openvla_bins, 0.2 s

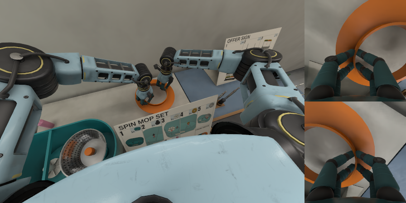R 72 -96 656, -1 47 88, 75 -59 32, 0, tips 19 -7 131, 19 7 131, -19 7 131, -19 -7 131. L -41 -7 609, 0 47 88, 75 -59 31, 0, tips 19 7 131, 19 -7 131, -19 -7 131, -19 7 130. Base. Camera 613, 0 -47 -88

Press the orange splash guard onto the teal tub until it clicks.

129 120 91 128 137 143 1 128 128 128 128 128 128 128 128 128 128 128 128 123 114 95 128 136 143 0 128 128 128 128 128 128 128 128 128 128 128 128 128 128 128
